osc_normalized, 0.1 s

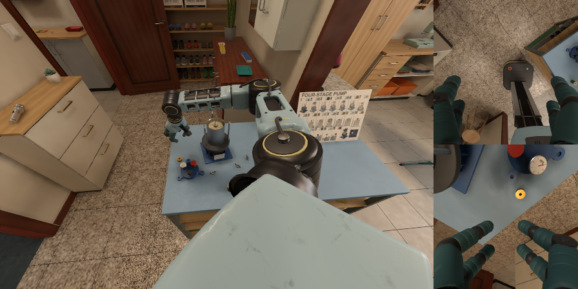R 523 -374 182, 25 -10 -96, 15 99 -7, 30, tips 18 -23 131, 19 24 131, -19 23 131, -19 -24 131. L 441 182 560, 0 0 -100, 0 -100 0, 112, tips 19 66 131, 19 -66 131, -19 -66 131, -19 66 131. Base. Head -57 50. Camera 96 -65 697, 35 -54 -77, -83 -55 0

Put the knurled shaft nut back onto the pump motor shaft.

[0.024, 0.034, -0.145, 0.020, 0.027, 0.080, 0.45, 0.000, 0.000, 0.000, 0.000, 0.000, 0.000, 0.000, 0.000, 0.000, 0.000, 0.000, 0.000, 0.000, 0.000, 0.000, 0.000, 0.000, 0.000, -1.00, 0.000, 0.000, 0.000, 0.000, 0.000, 0.000, 0.000, 0.000, 0.000, 0.000, 0.000, 0.000, 0.000, 0.000, 0.000, 0.000, 0.000]
